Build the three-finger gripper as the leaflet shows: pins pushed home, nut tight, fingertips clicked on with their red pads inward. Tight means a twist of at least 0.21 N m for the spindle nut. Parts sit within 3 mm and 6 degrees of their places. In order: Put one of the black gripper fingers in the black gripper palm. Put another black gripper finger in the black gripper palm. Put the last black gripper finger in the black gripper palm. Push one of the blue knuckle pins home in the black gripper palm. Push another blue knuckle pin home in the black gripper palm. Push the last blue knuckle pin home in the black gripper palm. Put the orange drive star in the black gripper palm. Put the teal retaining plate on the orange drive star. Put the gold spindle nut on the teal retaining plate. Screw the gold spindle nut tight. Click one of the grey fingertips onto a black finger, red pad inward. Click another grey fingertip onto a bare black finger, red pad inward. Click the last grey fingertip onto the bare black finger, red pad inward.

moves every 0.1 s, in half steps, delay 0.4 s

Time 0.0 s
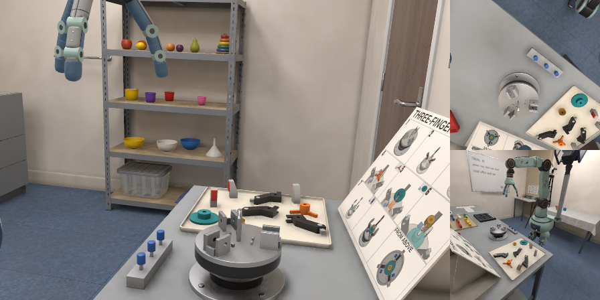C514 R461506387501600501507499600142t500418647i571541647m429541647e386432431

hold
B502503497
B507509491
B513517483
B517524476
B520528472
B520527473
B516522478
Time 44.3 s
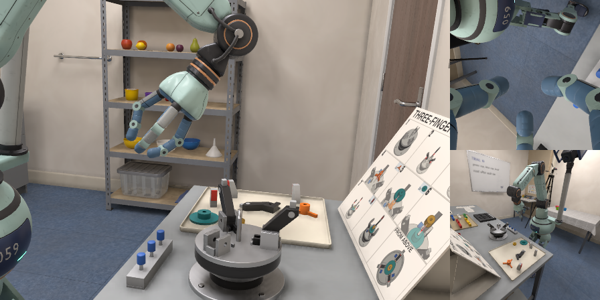C514 R467542430440578481576548457036t500474647i523513647m477513647e432447438

R565520518491448467500
R567522528495448465500
R568522536498446467500
R567524547501444470500
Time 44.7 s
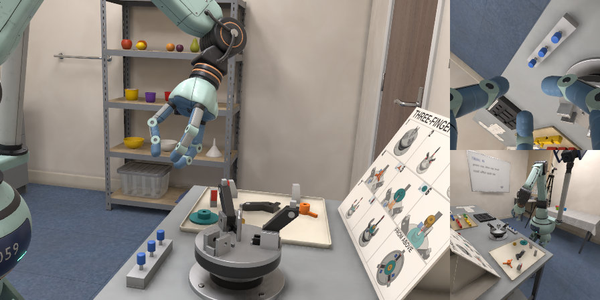C514 R480546429472582450596524485036t500474647i523513647m477513647e429445444

R562524555506444470500
R557526564509444473500
R553528570512442476500
R547532576512442480500
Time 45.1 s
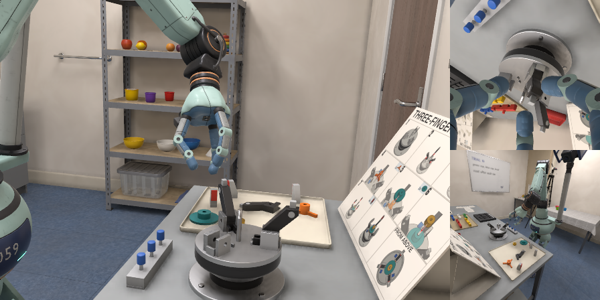C514 R497551436514582444597500524036t500474647i523513647m477513647e426444447

R537534580513442484500
R527534575513446489500
R520534569512450493500
R514536565509454496500
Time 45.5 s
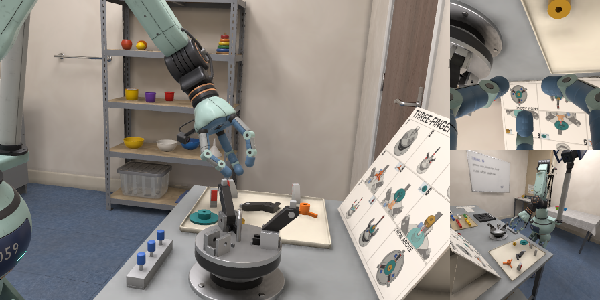C514 R511556450550578462577481561036t500474647i523513647m477513647e426444449

R507538557507460497500
R502542551506466500500
R501546540504472500500
R501540525503480501500
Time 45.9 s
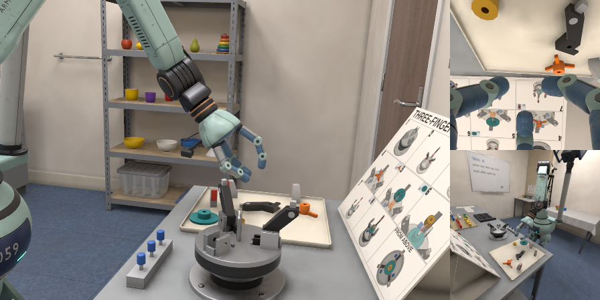C514 R517563468565576491547470583036t500474647i523513647m477513647e429446451

R501528513502490499500
R500514504502496499500
hold
hold
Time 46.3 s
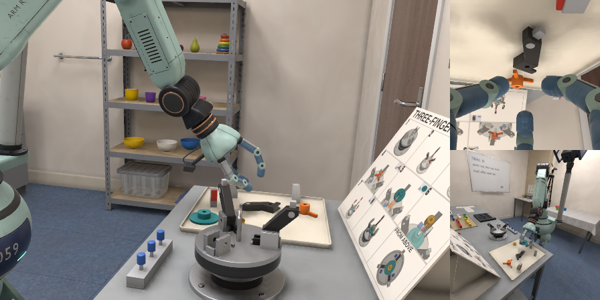C514 R518573479565575508526468591036t500474647i523513647m477513647e436451453

hold
R502508499
R504516499
R506524498
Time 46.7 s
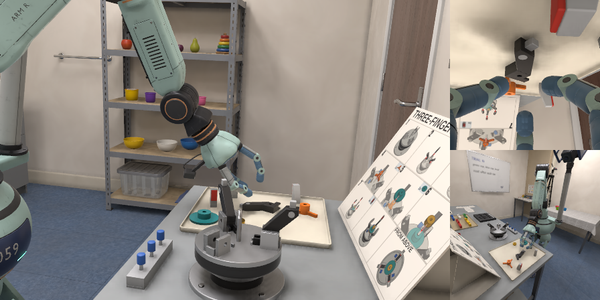C514 R518575480565575511523467592036t500474647i523513647m477513647e438453454

R508530499
R509532501
R509528501
R507522502
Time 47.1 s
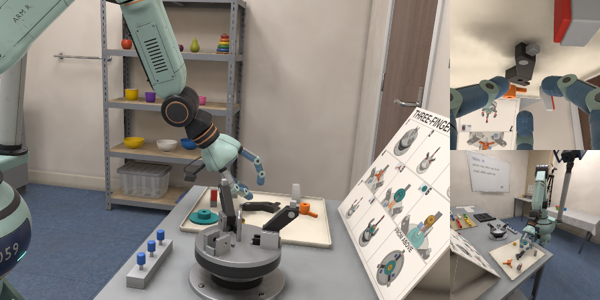C514 R519577480565575511523467592036t500474647i523513647m477513647e440454454

R504518500t500505500i496497500m504498500
R503512501t500506498i494496498m507496497
Rt500504500i496498500m504498500
R500504500t500506498i493496497m508496497
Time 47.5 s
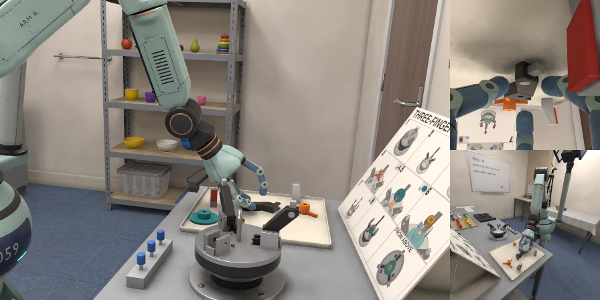C514 R521584480565575511523467592036t500474647i523513647m477513647e444459455

R500502500t500510496i487493494m513493494
Ri488493494m512493494
Rt500506498i493494497m506497498
Rt500507498i493492496
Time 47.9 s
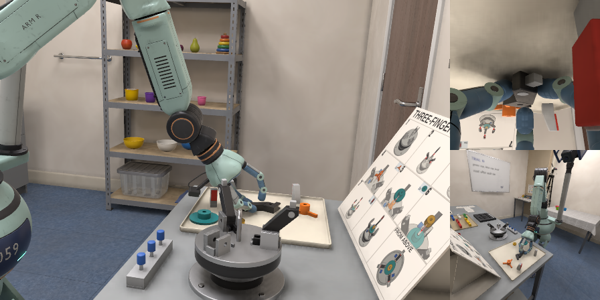C514 R521586480565575511523467592025t500480646i519511646m482510646e446461456

Rt500508497i490490495m503498499
Rt500510495i488488492m505497497
hold
hold
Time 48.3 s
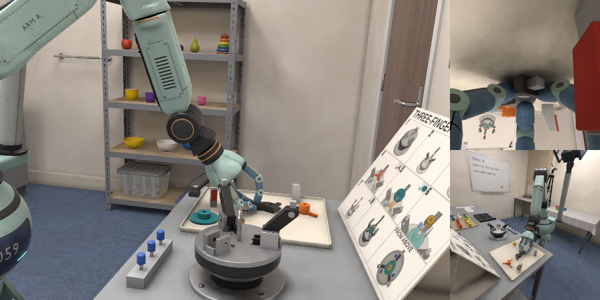C514 R521586480565575511523467592015t500482645i515511645m492505642e446461456

R500494500
R499484498498502501500
R497466493497506497500i489487492
R496448484495512491500t500510495m502499499
R494434472488522485500
R490428463480530482500t500511495i489486492
R487430456475538484500t500513494i487484490m504498498
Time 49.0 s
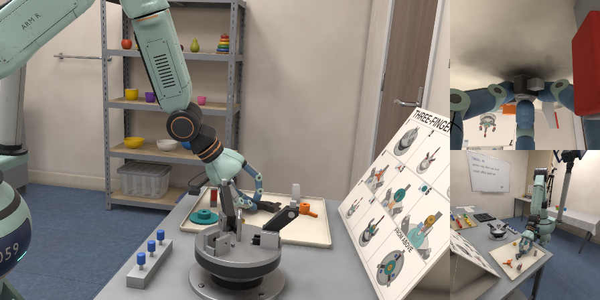C514 R521585480565575510523467592013t500483645i515511645m494504641e445460456

R488436451470544488500t500515492i485483488m506497496
R487440449467550493500t500516492i484482487
R486442447466552500500m505497497
R488446447469554508500i484482487m503498498
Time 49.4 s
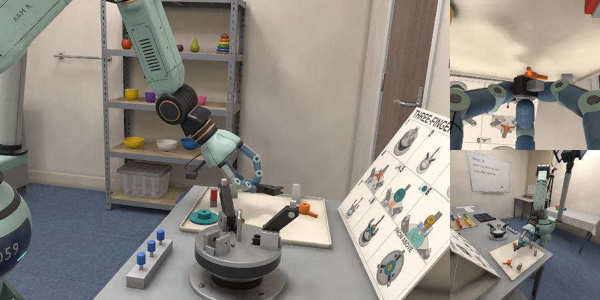C514 R520571474573568494534472590012t500483645i515510645m494504641e437453456

R490452446472556515500
R491456448476554522500
R492458447481554529500t501516491i484481487m502499500
R492462445490552534500
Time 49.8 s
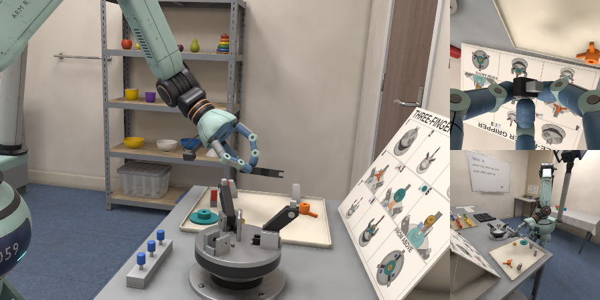C514 R517557461567559455562489578011t500483645i515510645m496503639e433450460

R493466443497552537500
R494470445506548538500t501517491i484480486m501499500
R494474445515546539500
R493478443523542538500t501516491m500500501
